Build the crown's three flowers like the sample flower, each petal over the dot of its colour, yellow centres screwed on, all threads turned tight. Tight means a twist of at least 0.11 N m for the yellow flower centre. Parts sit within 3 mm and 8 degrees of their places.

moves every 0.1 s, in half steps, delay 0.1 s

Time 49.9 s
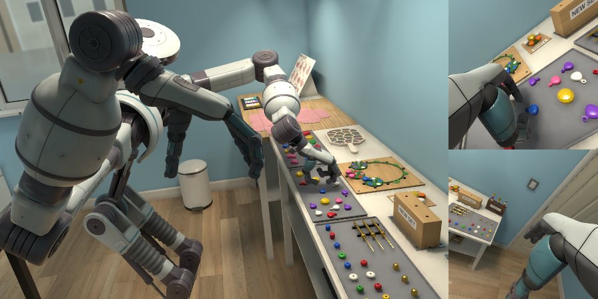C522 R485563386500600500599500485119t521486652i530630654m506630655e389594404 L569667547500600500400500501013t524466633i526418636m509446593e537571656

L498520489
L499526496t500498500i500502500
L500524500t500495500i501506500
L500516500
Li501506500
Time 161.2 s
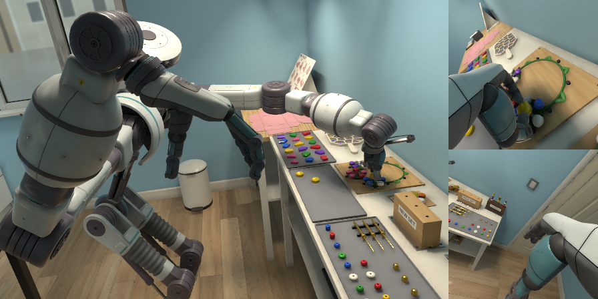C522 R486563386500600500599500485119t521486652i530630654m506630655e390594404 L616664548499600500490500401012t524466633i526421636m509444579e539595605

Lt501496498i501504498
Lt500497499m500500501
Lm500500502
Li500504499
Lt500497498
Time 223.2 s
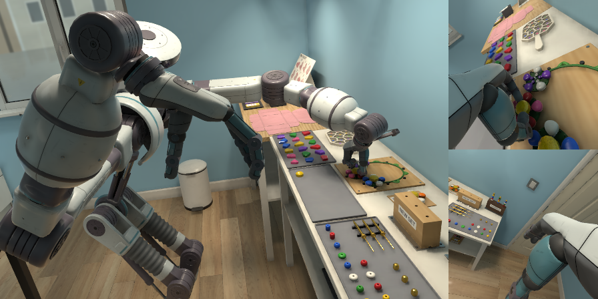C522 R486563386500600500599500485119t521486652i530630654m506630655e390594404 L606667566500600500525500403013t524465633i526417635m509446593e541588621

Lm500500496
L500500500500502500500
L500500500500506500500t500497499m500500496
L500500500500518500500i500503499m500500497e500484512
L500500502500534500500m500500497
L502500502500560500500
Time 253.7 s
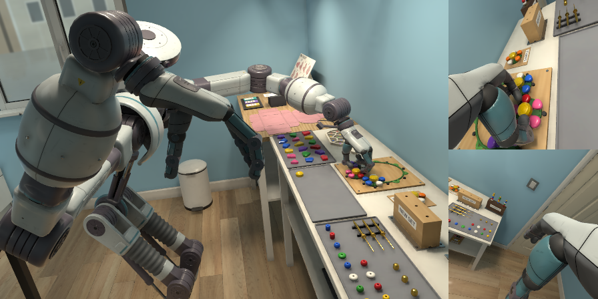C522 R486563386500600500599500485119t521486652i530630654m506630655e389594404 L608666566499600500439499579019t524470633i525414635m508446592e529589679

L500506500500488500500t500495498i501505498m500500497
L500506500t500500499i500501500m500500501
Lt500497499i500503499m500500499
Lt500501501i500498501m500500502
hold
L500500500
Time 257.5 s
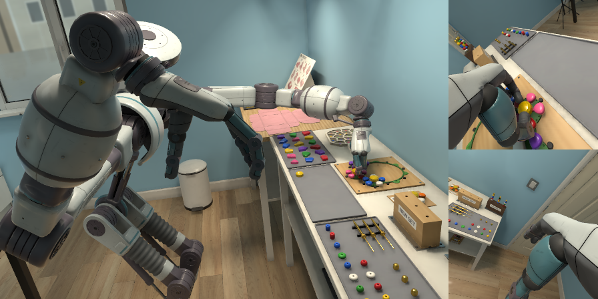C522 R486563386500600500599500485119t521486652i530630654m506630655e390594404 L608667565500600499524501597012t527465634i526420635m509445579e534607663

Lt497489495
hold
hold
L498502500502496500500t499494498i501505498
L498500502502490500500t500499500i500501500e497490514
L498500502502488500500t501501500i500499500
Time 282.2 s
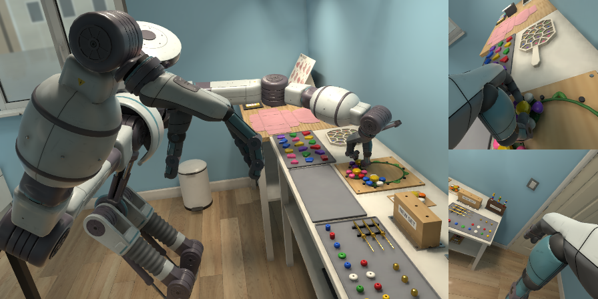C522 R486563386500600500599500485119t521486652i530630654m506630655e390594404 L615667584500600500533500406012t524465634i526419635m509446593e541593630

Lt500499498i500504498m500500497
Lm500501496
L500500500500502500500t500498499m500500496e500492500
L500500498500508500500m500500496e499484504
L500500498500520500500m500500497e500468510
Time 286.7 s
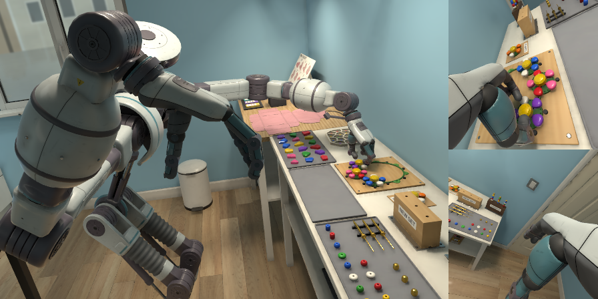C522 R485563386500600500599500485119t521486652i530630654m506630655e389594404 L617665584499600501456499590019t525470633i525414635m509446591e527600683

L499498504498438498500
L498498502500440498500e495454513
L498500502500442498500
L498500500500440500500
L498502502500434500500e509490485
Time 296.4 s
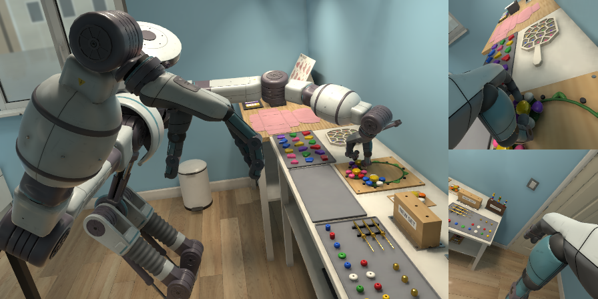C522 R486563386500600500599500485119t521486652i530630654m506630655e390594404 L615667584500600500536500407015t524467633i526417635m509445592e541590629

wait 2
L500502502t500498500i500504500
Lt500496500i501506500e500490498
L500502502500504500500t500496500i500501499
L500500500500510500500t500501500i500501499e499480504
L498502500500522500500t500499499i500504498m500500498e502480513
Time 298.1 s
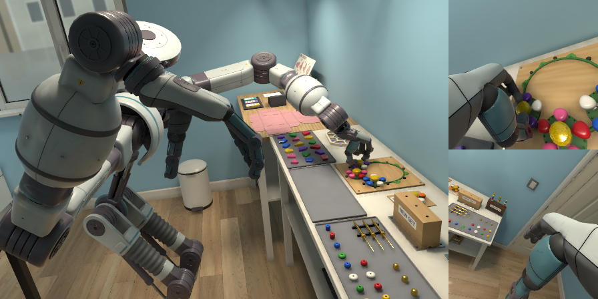C522 R485563386500600500599500485119t521486652i530630654m506630655e390594404 L616667585500600501408500460012t524465633i526419635m509445587e534573667

L504504499496590501500
L502504498496580501500e478500547
L502504500496566501500t501496499
L504504499496556501500
L504504499498552502500
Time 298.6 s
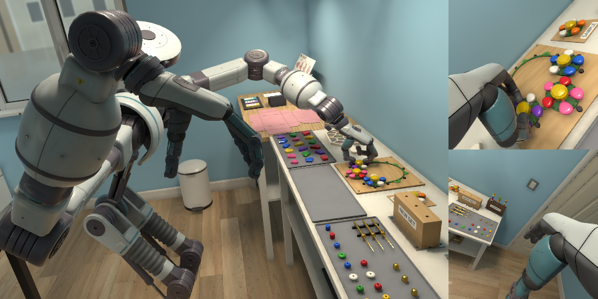C522 R485563386500600500599500485119t521486652i530630654m506630655e389594404 L616667585500600501408499538012t524465633i526420635m509445587e528573681

L504504499498552502500
L504504499498552502500
L504504499498550502500
L504504499498550502500e501576504
L503504496500552502500e500594498
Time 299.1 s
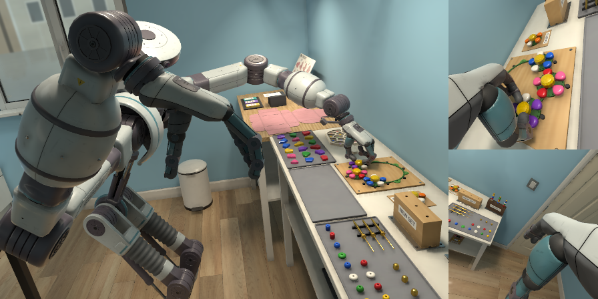C522 R485563386500600500599500485119t521486652i530630654m506630655e389594404 L617667584501600500436500577012t525466633i526420635m509445587e527580684

L503504496500560502500e504608482
L502506498499570504500
L502506498499570504500t499494497i500503499m500500498
L501506496499566504500t499495498i501504499
L499506496499556504500t499494498i501505499m500500497
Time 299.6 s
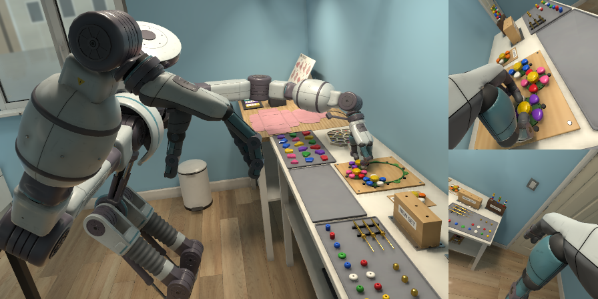C522 R485563386500600500599500485119t521486652i530630654m506630655e390594404 L617667584501600500487500599012t525465633i526420635m509445587e529600678

L498506498502546502500
L498506498502534502500t499493497i501506498m500500498
L498506500502522502500
L498506500502512502500
Lt499491497i501507498m500500498
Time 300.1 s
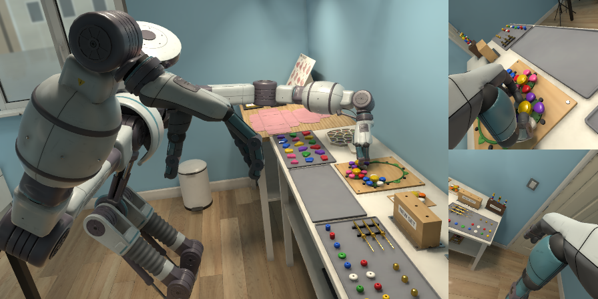C522 R486563386500600500599500485119t521486652i530630654m506630655e390594404 L618667584501600499524501597012t525465633i526421635m509445583e533604666

hold
Lt499490496i501508497m500499497
hold
hold
L496506499502518502500
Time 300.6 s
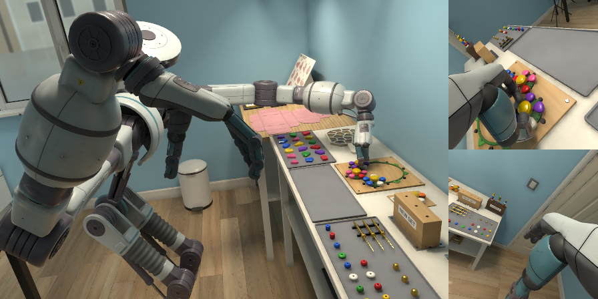C522 R485563386500600500599500485119t521486652i530630654m506630655e390594404 L618667584501600499526500597012t525465633i526420635m509444580e534604665

L496506499502536502500
L496504497502544502500
L496504497502540502500i502509497m500500499
L496504499502526502500e510492459
hold
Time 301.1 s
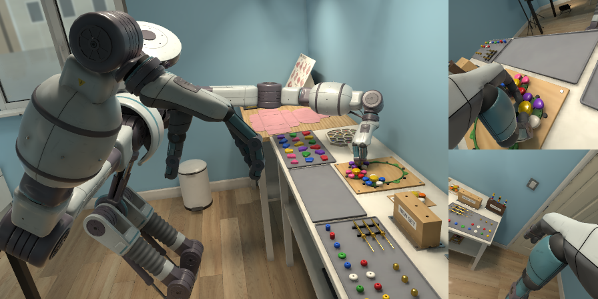C522 R486563386500600500599500485119t521486652i530630654m506630655e390594404 L617667583501600499553501585012t525465633i526421635m509444579e537604654

hold
hold
hold
hold
L495502503502494502500t500495498i501504499
L495500503502490502500t500499500i500501500
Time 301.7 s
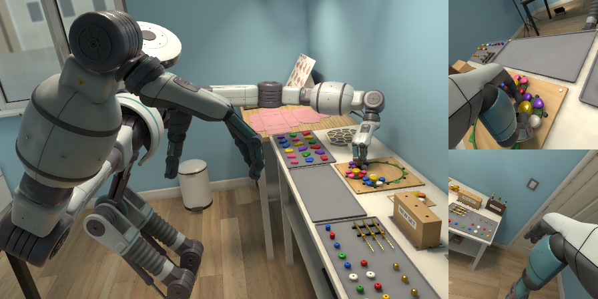C522 R486563386500600500599500485119t521486652i530630654m506630655e390594404 L617667583500600499554500584012t525465633i526421635m509444579e537603652

L495498503500488500500t500501500i500499500
L497498504500488500500
L497496504500482502500t501501500i500498500
L500494500500470502500t501502500i500498500
L502498502500444500500t500505500i499494500m500501505e476496577
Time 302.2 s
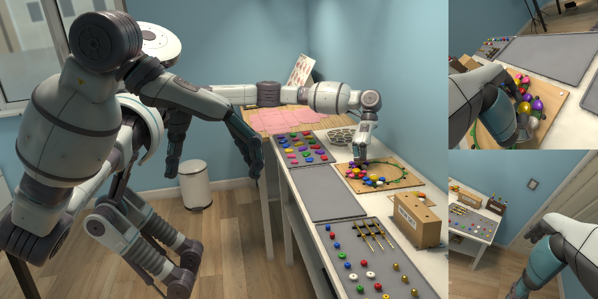C522 R485563386500600500599500485119t521486652i530630654m506630655e390594404 L617666584500600500545500590013t525466634i526420635m509444579e536603657

L501500504500418498500t499503500i499495500m500500507
L499498506498412498500m500500507e462474607
L497498504498420500500m500500507
L498498502498426500500m500501506e473462566
L498500500498430498500m500501505
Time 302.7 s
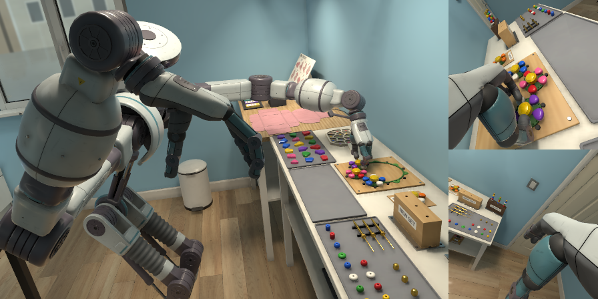C522 R485563386500600500599500485119t521486652i530630654m506630655e390594404 L617666585500600501482499598020t524470634i525414635m509445587e529599679

L500500502498436498500
L499500504498440498500e489456524
L498500502498442500500
L498498502500442500500e494496511
L498502502500438500500e494534509
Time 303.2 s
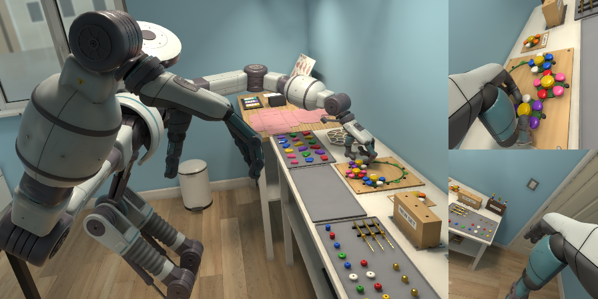C522 R486563386500600500599500485119t521486652i530630654m506630655e390594404 L617666585499600500431500572019t524470634i525414635m509446592e525588687

L500504502500436498500e495554503
L500500500502430498500e500568488
L498498500502414498500e504590470
L498502500502404498500e514578450
L498504502502414498500
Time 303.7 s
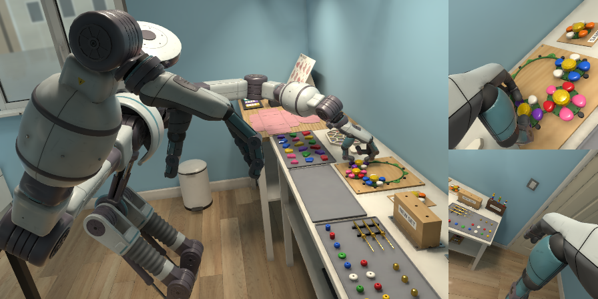C522 R486563386500600500599500485119t521486652i530630654m506630655e390594404 L616666585499600499402499518019t524470634i525414635m509446592e524603686

L498500500504434499500t500498500i500502500
L498506500504464499500t500498499
L498510500504486501500t501495498i501505498m500500498
Lt500500499i500501500m500500501
Lt500497499i500503499m500500499
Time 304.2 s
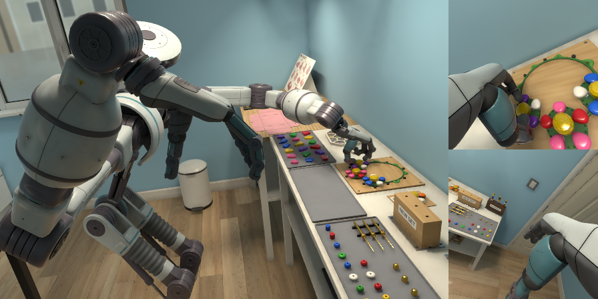C522 R486563386500600500599500485119t521486652i530630654m506630655e390594404 L616667585500600499405500469015t524467633i526417635m509446592e528609676

Lt500501501i500499501m500500501
hold
hold
hold
Lt500498500i500502500
Lt500495500i501505500
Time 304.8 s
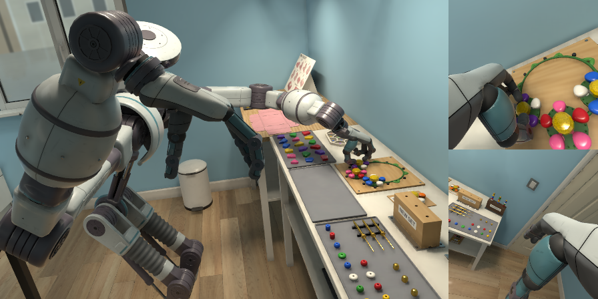C522 R486563386500600500599500485119t521486652i530630654m506630655e390594404 L616667585500600500405500469015t524467633i526417635m509446592e528609676

L500502500
Lt500499500i500499500
Lt500498498i500503498m500500499
Lt501494497i501507497m500500496
L502502500500502500500t500497498i500505498
L500500500500506500500t500495499i501505499m500500496
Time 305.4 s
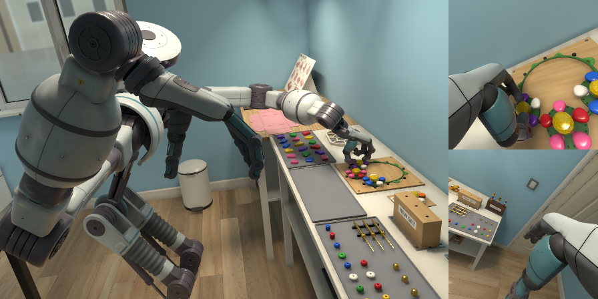C522 R486563386500600500599500485119t521486652i530630654m506630655e390594404 L616667585500600500405500469012t524465633i526419635m509446591e528610676

L500502500500510500500t500495498i501506498m500500496
L500502500500522500500t500494498m500500496
L502502500500538500500t500493498i501507498m500500496e488492530
L502502500500564500500
L502504500498580502500t499492497i501508497m500499497
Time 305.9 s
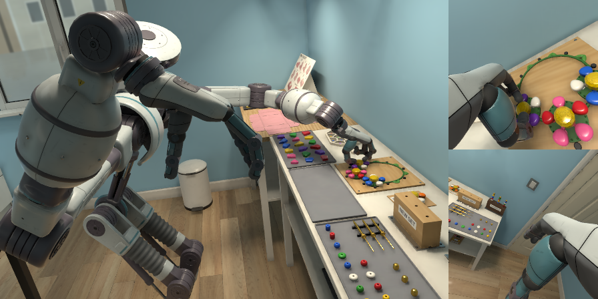C522 R485563386500600500599500485119t521486652i530630654m506630655e390594404 L616667585500600500401500485012t526465633i526419635m509446584e527609679

L504504501498574502500e480490541
L502504498498556500500t499491496i502510496m500499497
L500504498498530500500
hold
hold
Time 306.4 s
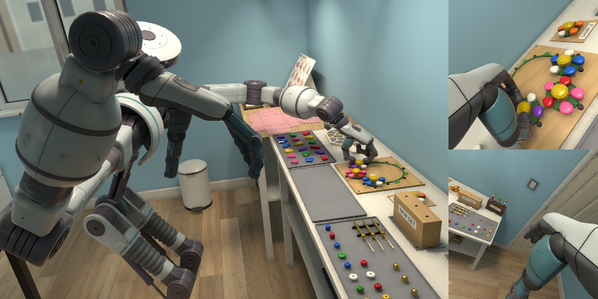C522 R485563386500600500599500485119t521486652i530630654m506630655e390594404 L616667586500600500407500537012t526465633i526420635m509445580e523607688

hold
hold
L501504496500520500500
L501504496500538500500
L501504496500546500500
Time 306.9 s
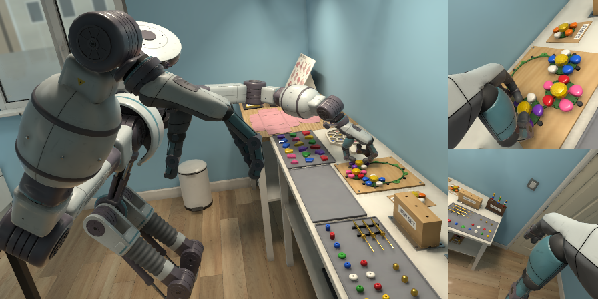C522 R485563386500600500599500485119t521486652i530630654m506630655e390594404 L617667586500600500411500545012t526465633i526420635m509445580e522607688

L501504496500542502500
L499504496500526502500e502494498
Lt499490496m500500499
L499504496500504500500
hold
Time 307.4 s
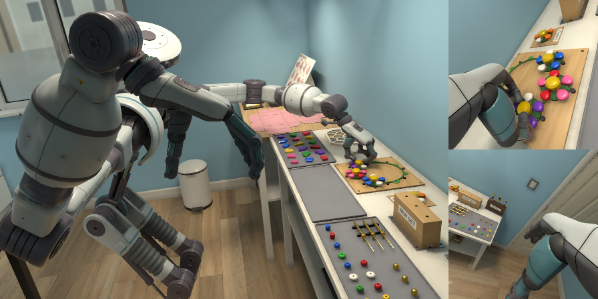C522 R485563386500600500599500485119t521486652i530630654m506630655e390594404 L617667585500600500423500564012t526465633i526420635m509444579e522606689

hold
hold
L499502496500496500500t498492497i501507498
L499500496500490500500t499497499i500502499
L498500498500488500500t501500500i500499500
L498498498500490500500t501501500
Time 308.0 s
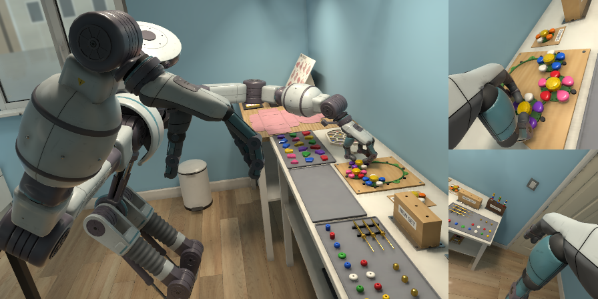C522 R486563386500600500599500485119t521486652i530630654m506630655e390594404 L617667585500600500421500561012t525465633i526420635m509445579e522606689

Lt501502500i500498500
hold
Lt500504500i499496500m500500501
Lt499503500i499496500m500501507
Lm500502509
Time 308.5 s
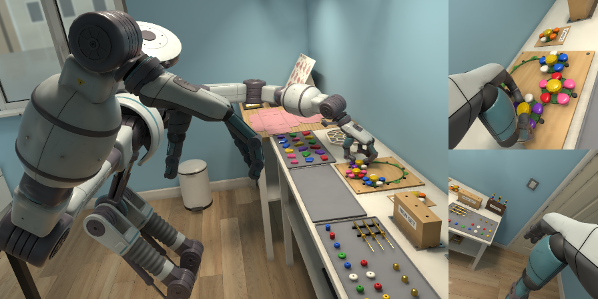C522 R485563386500600500599500485119t521486652i530630654m506630655e390594404 L617667585500600499418500558016t526468633i526418635m509445579e522606689

Lm500501509
L500498500t499500500i500499500m500500507
L500494500
L500488500m500499503
L500480500
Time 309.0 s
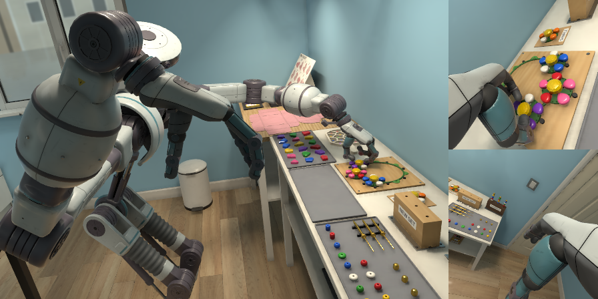C522 R486563386500600500599500485119t521486652i530630654m506630655e390594404 L617666585500600500418500558019t524470633i525414635m509446591e522606689

L498476500
L494476499
L488476500
L471468500
L455458499500498500500e487476526
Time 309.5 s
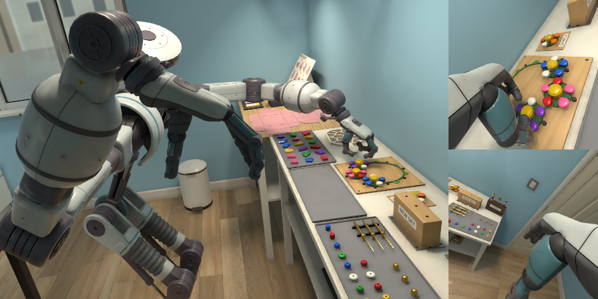C522 R486563386500600500599500485119t521486652i530630654m506630655e390594404 L615660585500600500418500558019t524470633i525414635m509445593e522604690

L435452499e484472531
L419450496e478476536
L405454497502498502500e473482542
L401452496e474478540
L398456498e474480536
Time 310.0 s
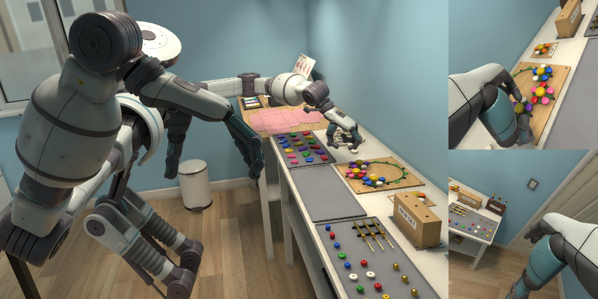C522 R486563386500600500599500485119t521486652i530630654m506630655e390594404 L598649584501600500418501557019t524470633i525414635m509445593e517598699

L403460497500500502500e475484534
L423468499e481486525
L445480497e489488514
L472490498
hold
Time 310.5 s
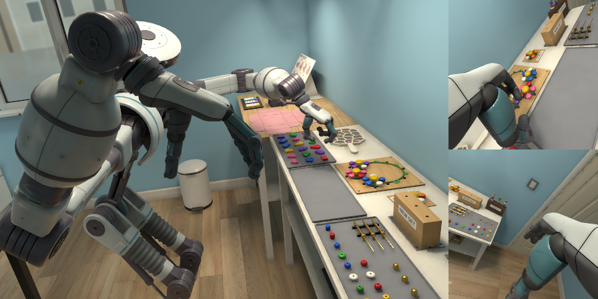C522 R485563386500600500599500485119t521486652i530630654m506630655e390594404 L576639584501600500417501556019t524470633i525414635m509445593e511594706

L500502500
hold
hold
hold
L517508487
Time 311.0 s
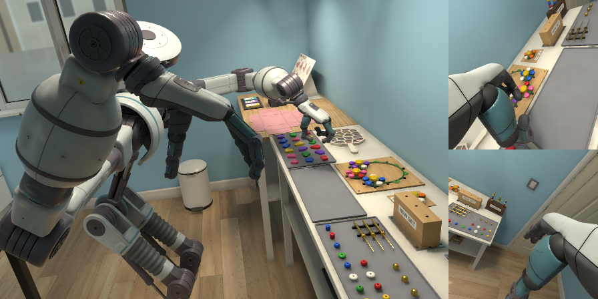C522 R486563386500600500599500485119t521486652i530630654m506630655e390594404 L574639584500600500417500556019t524470633i525414635m509445593e511593707

L536518471
L560532453
L577542440500498500500
L587546432e553520421
L592546429e552518413
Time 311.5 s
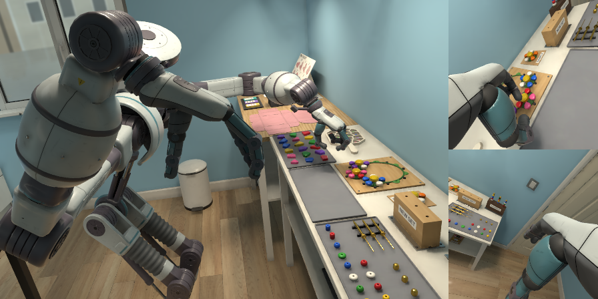C522 R486563386500600500599500485119t521486652i530630654m506630655e389594404 L588646573499600500417499556019t524470633i525414635m509445593e519597696

L594546429e549520408
L592548429e543522409
L585542433
L577532440
L560526455
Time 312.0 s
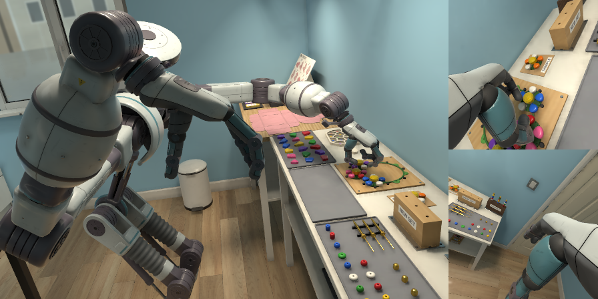C522 R486563386500600500599500485119t521486652i530630654m506630655e390594404 L611658555498600500417498556019t524470633i525414635m509445593e531602672

L541524469
L519514485
L507504495
hold
hold
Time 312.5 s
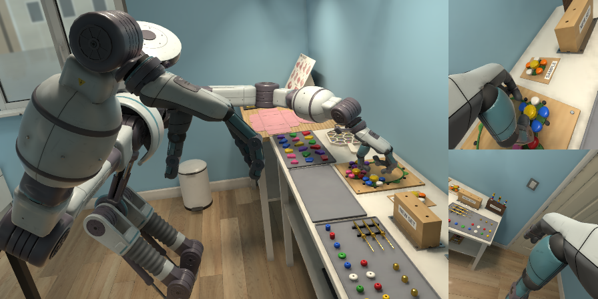C522 R486563386500600500599500485119t521486652i530630654m506630655e390594404 L619662550499600500417500555019t524470633i525414635m509445593e535605661

hold
L496502497500514500500
L493506493500526500500
L495510495500530500500e500502500
L496514497500528500500e500502498
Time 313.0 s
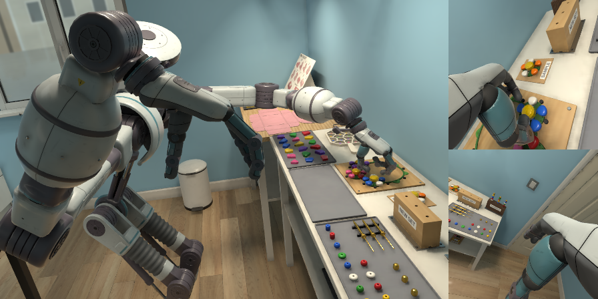C522 R486563386500600500599500485119t521486652i530630654m506630655e390594404 L618662549500600500424500565019t524470633i525414635m509445593e534606661

L500518500500518500500
L500520500t500498500i500501500
L500516500
L500510498t500495499i500504499m500500498
Lt500501500i500501500m500501500
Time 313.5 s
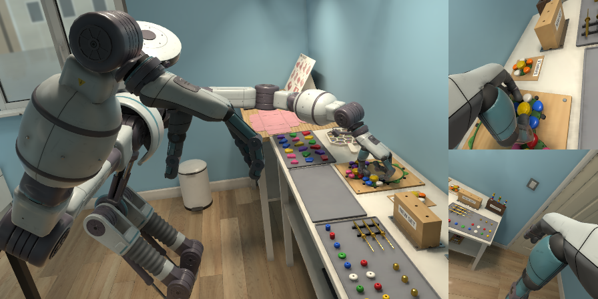C522 R486563386500600500599500485119t521486652i530630654m506630655e389594404 L618667549500600500431500573017t524468633i525415635m509445593e534607661

Lt500497499i500503499m500501499
Lt500501500i500499501m500500501
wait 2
L500502500t500499500i500502500
Lt500496500i500505500
hold
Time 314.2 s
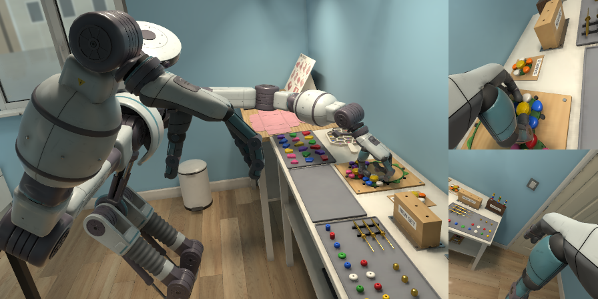C522 R486563386500600500599500485119t521486652i530630654m506630655e389594404 L618667548500600500431500573015t524467633i526417635m509445593e534608661

L500500500500498500500t500501500i501505500
L500502500500488500500t500499499i500502499
L500502502500476500500t501498499i501503498m500500498
L498500502500464500500t501495499m500500497
L498500502500456498500t501496499i500503499m500500496e503494496
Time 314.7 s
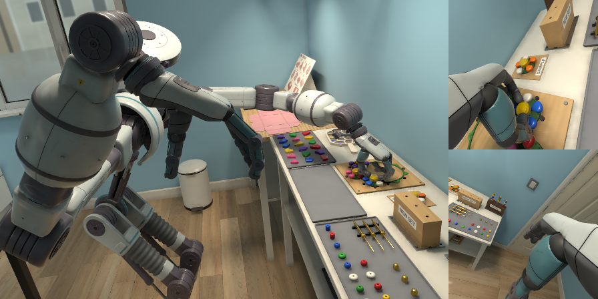C522 R486563386500600500599500485119t521486652i530630654m506630655e389594404 L618667549500600500423500564012t524466633i526420635m509445592e534608661

L498502500500446498500
L498502502502436500500i500504499m500500498
L496502501502426500500t502496499m500500498e510502461
L496504501502418498500
L496504499502410498500t502494498i501506498m500500497e515504427
